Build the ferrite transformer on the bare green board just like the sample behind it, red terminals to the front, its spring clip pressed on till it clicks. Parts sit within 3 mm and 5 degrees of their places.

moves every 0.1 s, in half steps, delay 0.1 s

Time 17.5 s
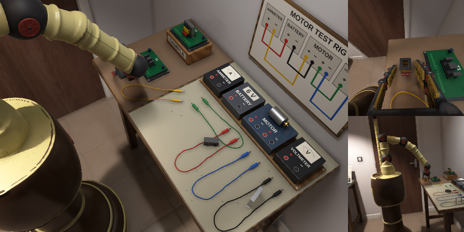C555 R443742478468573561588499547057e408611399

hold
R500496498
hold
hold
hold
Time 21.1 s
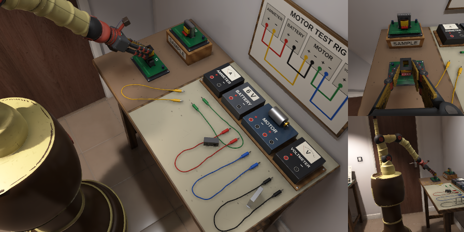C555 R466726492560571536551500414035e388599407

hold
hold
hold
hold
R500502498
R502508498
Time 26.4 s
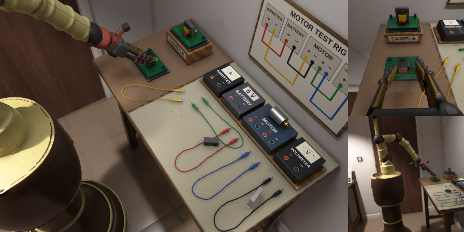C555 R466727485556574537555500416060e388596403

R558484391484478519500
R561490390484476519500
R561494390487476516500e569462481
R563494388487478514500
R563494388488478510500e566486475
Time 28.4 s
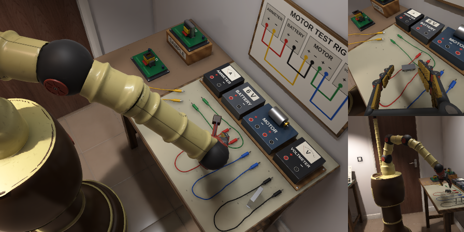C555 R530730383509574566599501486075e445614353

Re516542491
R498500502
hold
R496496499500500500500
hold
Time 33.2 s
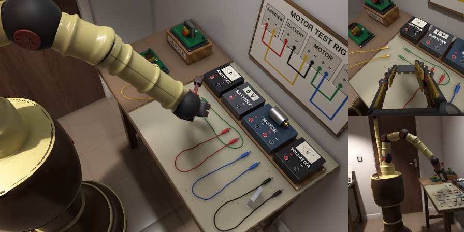C555 R515721417521583551593499464054e425591375

R435474603493524505500
R434476605495524503500
R430482604497524504500
R432482607500524502500
R432488607504522499500
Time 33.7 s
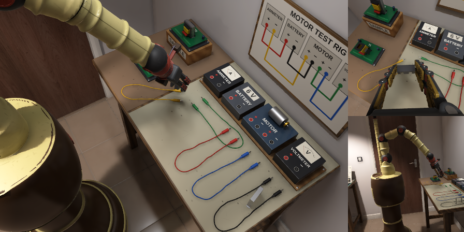C555 R500716442528586542584499446054e413581386

R434490607507522495500
R432494605509524496500
R434494605512524492500
R434500605512524490500
R437504602513524488500
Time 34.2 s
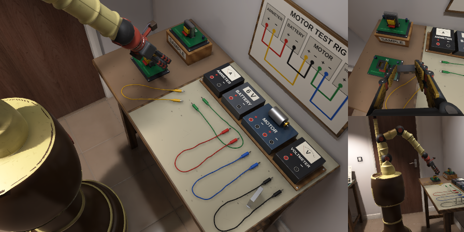C555 R482715471541582540570500428054e401580398

R443508591513524484500
R452512576513524484500e461558531
R464516556513520486500
R477520542511514488500e492542539
R488522520505508493500
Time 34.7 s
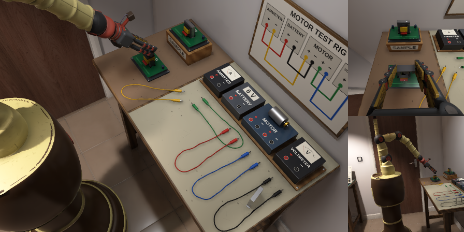C555 R470719491559572537553500415054e389592406

R495518505503502496500
R500512498
R501504496
hold
hold
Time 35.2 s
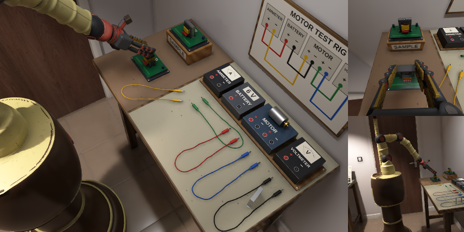C555 R469724493562570537551500414054e389597409

hold
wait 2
R501496494
R504496493
hold
hold
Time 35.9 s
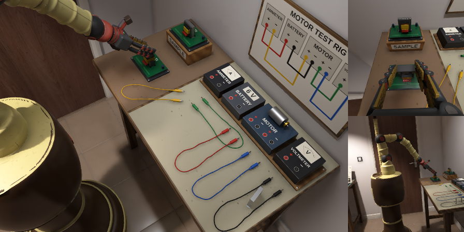C555 R469724493562570537551500414054e389597409

R498498498
R498502498
R500508498498502500500
R500510498
R500508498
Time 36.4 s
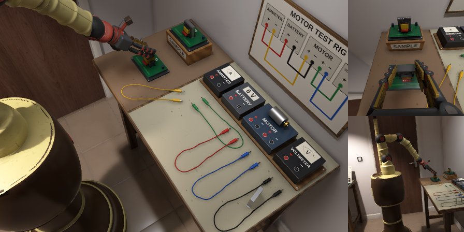C555 R469725493562570536551499414054e390598410

R499506496
R499504496
R499502496
hold
hold
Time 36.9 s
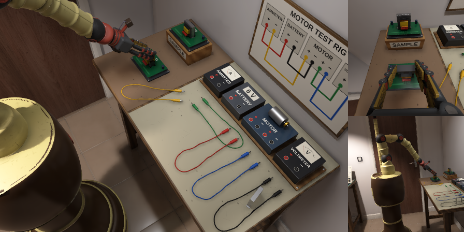C555 R469727493562570536551499414054e390599410

hold
R500496498
R500500498
R499504496502500498500
R499508496
R499508496
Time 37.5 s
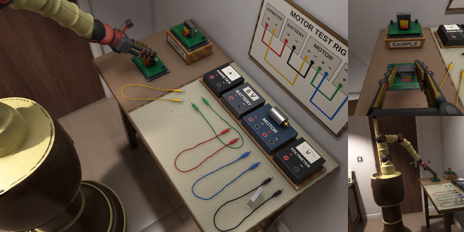C555 R469729493562569536551499414054e390601410

R498508498
R500508498
R501506496
R499502496
hold
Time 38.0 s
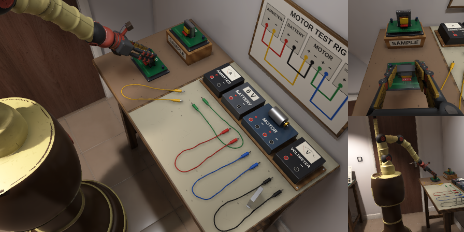C555 R469731493562569537551500414054e390603410

hold
R500496498500500500500
hold
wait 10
R500496498500500500516
hold
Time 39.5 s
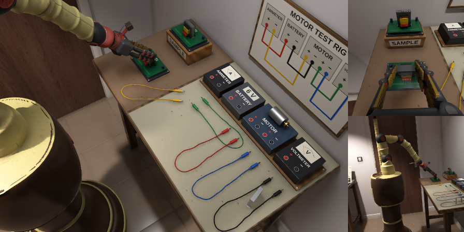C555 R469731493562569536551500414054e390603411

hold
hold
hold
R499498496
hold
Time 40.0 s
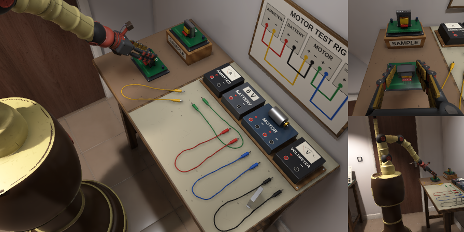C555 R469731493562569536551500414066e390603411

hold
hold
hold
R491482492500500500509
R485468483500502500500
R491454462500506500500
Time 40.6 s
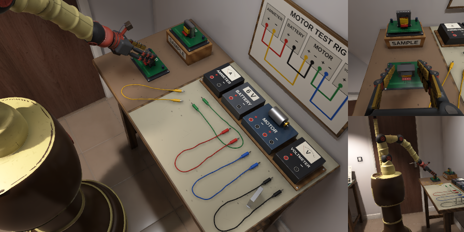C555 R468728492563569536550500414070e389600409

R506450438500512500500
R532456413500518500500
R550468392500524500500
R562476384498526502500
R564480382498526500500
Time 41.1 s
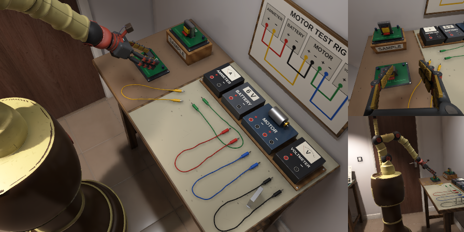C555 R474719473567569528538500408079e387592400

R566484383500526500500
R566490383500526500500
R568490383498526500500
R568492383498528500500
R570492385498528500500
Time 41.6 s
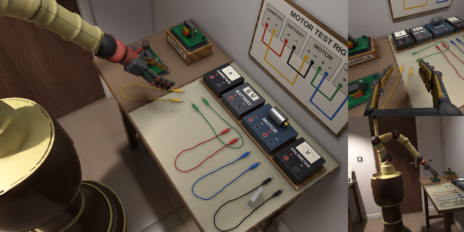C555 R492716443571570512517500401079e390589392

R570494385498526500500
R570496384498526500500
R570498384500528498500
R572498386500528498500
R570500385498526500500
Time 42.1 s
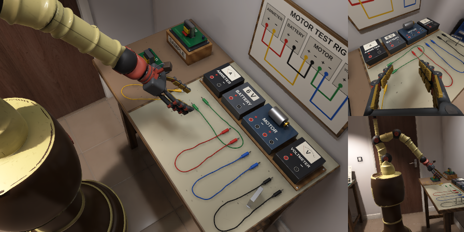C555 R512716411571570495492501400079e400589386

R570500385498526500500
R570502385498526500500
R571504388498526498500
R571506388498526498500
R569508387498528500500
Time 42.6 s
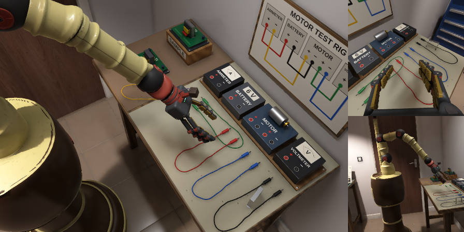C555 R529717385569570480473500404079e411591382

R569508387498526500500
R571512390500526498500
R568514393500526498500
R562516402498526498500
R556518415498526498500
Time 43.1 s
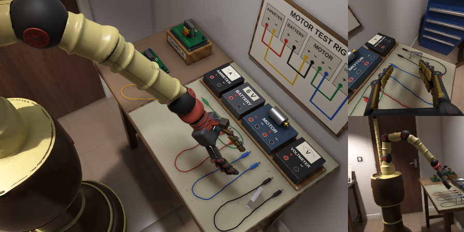C555 R549721355562570464449500414079e433598375

R544520431498526500500
R533520447498524500500
R521518465498520498500
R512514480498516498500
R504506491500510498500
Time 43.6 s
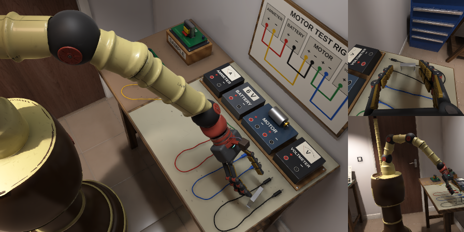C555 R558727342553570452434500425079e445606373

hold
hold
hold
hold
hold
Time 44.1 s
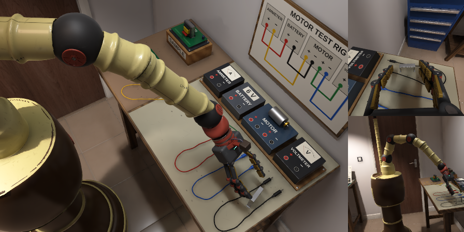C555 R558728342553570452432500426079e445606373

R496496501
R493496503
hold
hold
Re522496504
hold
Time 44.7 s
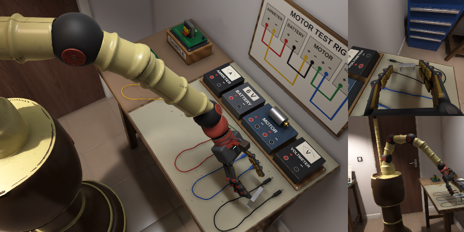C555 R558728342553570452433500426079e446606373

R498502498
R500514490
R503526484498502500500
R509530484
R511528486
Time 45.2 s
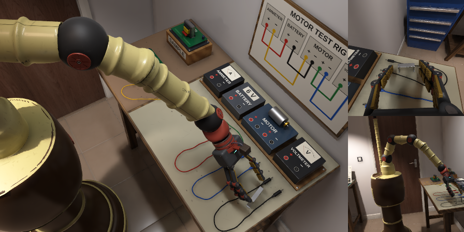C555 R559733340553569451432500427079e449610372

R511528486500500500500
R506526489
R505518493
R503508496
R498502498
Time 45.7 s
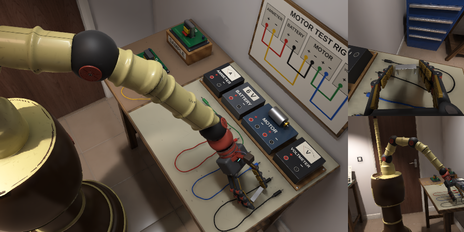C555 R562739337552570451432499427079e452616371

hold
hold
R498494500500500500468
hold
hold
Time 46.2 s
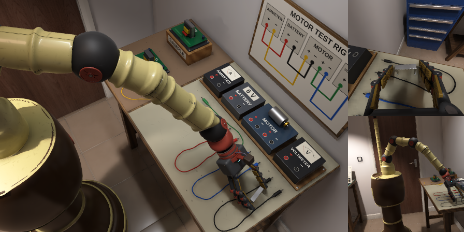C555 R562740337552570451432499427079e452616371

hold
hold
hold
hold
hold
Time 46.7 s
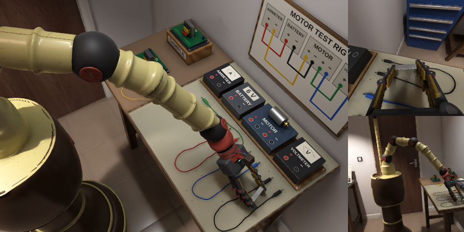C555 R562739337552570451432499427059e452616371

hold
hold
hold
hold
hold
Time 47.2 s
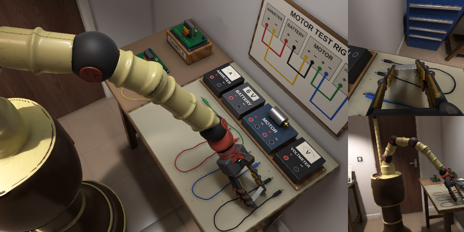C555 R562740337552570451432499427058e452616371

hold
R496480501
R495464505
R488442518500494500500
R475432536500488500500
R459426563500482500500
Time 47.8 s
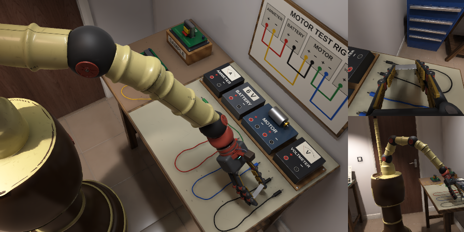C555 R561734338553569451433499426058e450611371

R444430585500478500500
R439440600500476500500
R436452606500476502500
R433464609500476502500
R433468611500474502500
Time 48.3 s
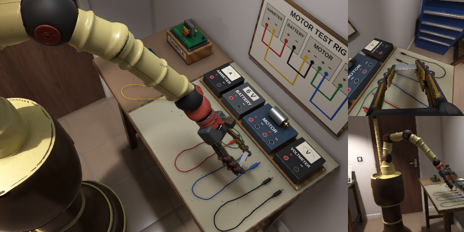C555 R547716363563569464450499413058e429592380

R433472611502474500500
R431474611502474500500
R431478613502474502500
R430480615500474502500
R432482615500474500500
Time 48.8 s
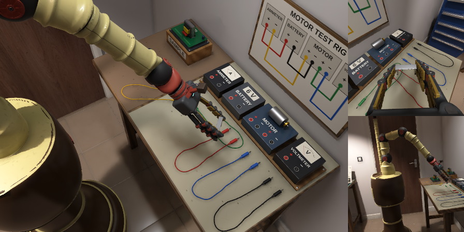C555 R531711389569569477469499405058e416586385

R431486613502474500500
R431486613502474500500
R431490613502474502500
R432492615500474502500
R432494615502474502500
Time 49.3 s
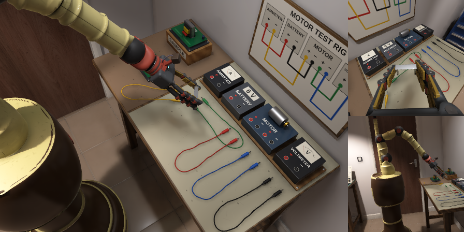C555 R514707419572569493491499400058e403581391

R430494615502474500500
R431494613502474500500
R431498613502474500500
R431502613502474502500
R431504613502472502500
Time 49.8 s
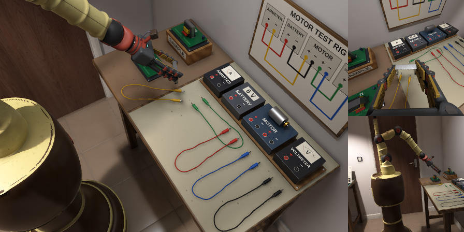C555 R494706452572569511515499401058e394580398

R433506613502472500500
R433510613502474500500
R433512609502474500500
R440516596502472500500
R449520582502474500500
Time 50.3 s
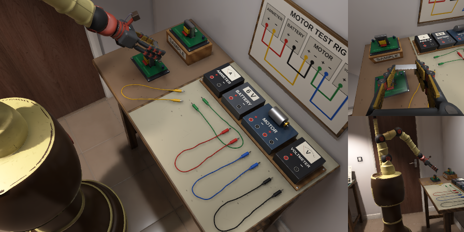C555 R479709479568569525535499406058e391582406

R462524560502478502500
R474524540502482502500
R486522520502488500500
R495518507
R498512500
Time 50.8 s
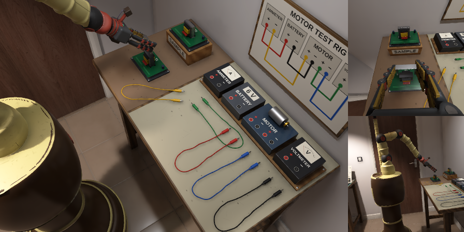C555 R470716494562569537551500414058e390589410

R500508498
hold
hold
hold
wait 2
R499496496
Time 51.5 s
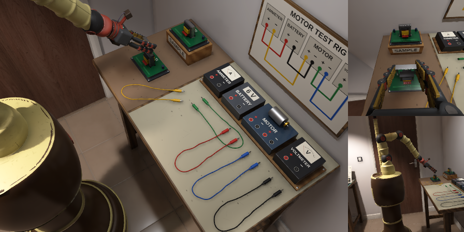C555 R470718494562569537551500414058e390590410

R501496494
hold
hold
hold
R499504496
R497510495498500500500
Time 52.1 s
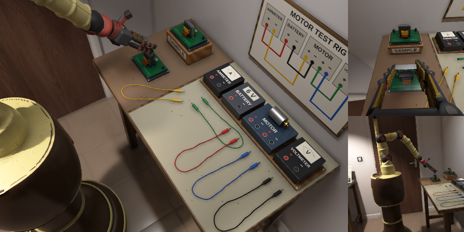C555 R470718494562569537551500414058e390590410

R499512496
R500508498500500500500
R499508496
R499506496
hold
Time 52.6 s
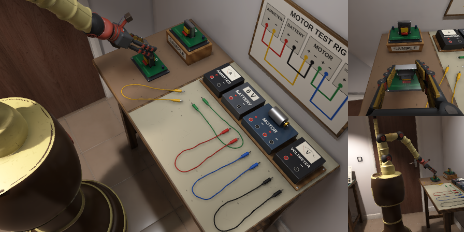C555 R470721493562569536551499414058e391593411

hold
hold
R501500496
R499504496
R499506496
R498506498
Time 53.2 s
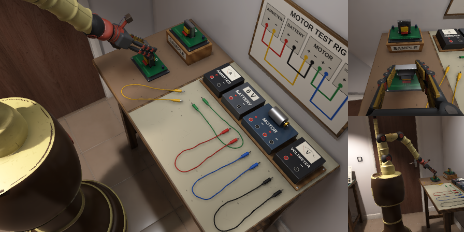C555 R470723493562569536551499414058e391594412

R500508498
R500508498
R501508496
R499506496
R499508496e510508510
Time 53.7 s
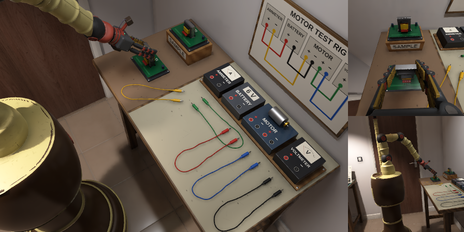C555 R470725493562569536551499414058e391596412

R498508498
R500508498
R499510496
R500508498
R501508496
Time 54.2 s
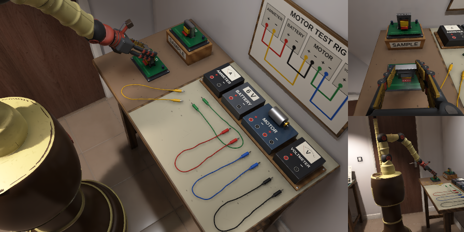C555 R470728493562569536551499414058e392598413

R499508496
R499508496
R499510496
R500508498
R500508498
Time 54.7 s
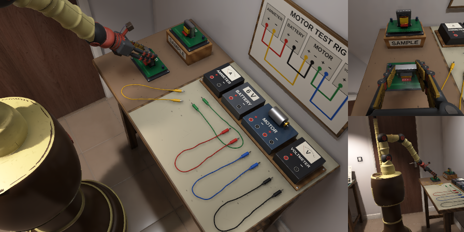C555 R470732493562569537551499414058e392600414

R501508496
R499508496
R499508496
R499506496
hold
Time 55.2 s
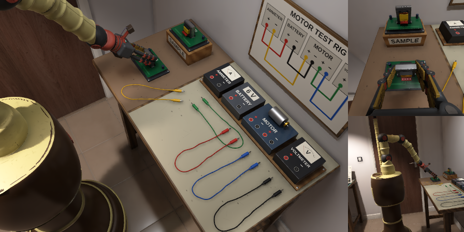C555 R470734493562569537551499414058e393603415

R499502496
hold
hold
R499498496
R499494496
hold
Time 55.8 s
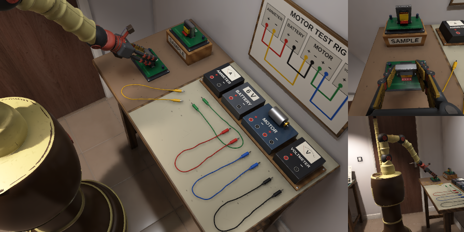C555 R470735494562569537551499414058e393603415

hold
R499494496500500500519
hold
hold
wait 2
R500494498
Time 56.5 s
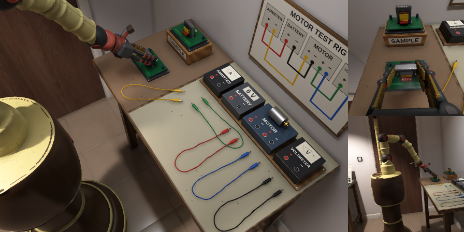C555 R470734493562569537551499414061e393603415

hold
hold
R499494496
R491480492
R482460486
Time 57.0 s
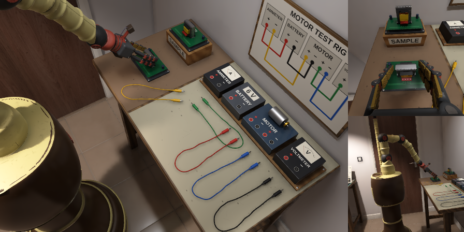C555 R470734493562569536551499414077e392601414

R473440482
R467432479
R469430480
R471436480
R479448484
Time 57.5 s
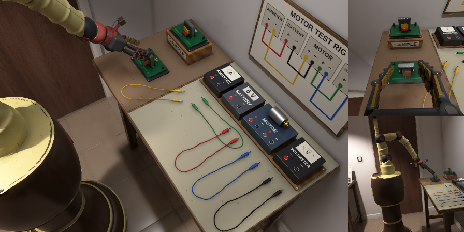C555 R462719489562569537551500414077e386588406

R484462489
R491478492
hold
hold
hold
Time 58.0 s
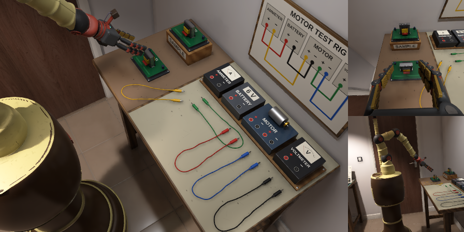C555 R459712487562569537551499414077e384583404

hold
hold
hold
hold
hold
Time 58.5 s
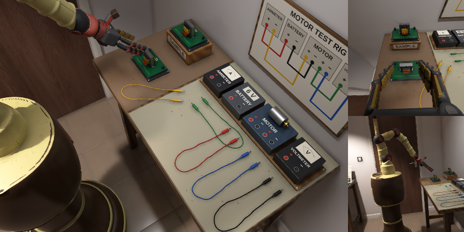C555 R459712487562569536551499414077e384583404

hold
hold
hold
hold
hold
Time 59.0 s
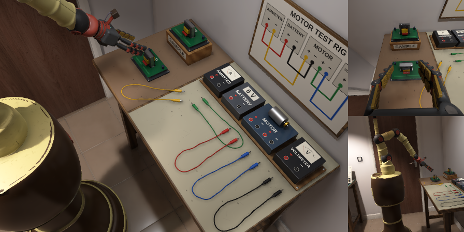C555 R459712487562569536551499414077e384583404

done
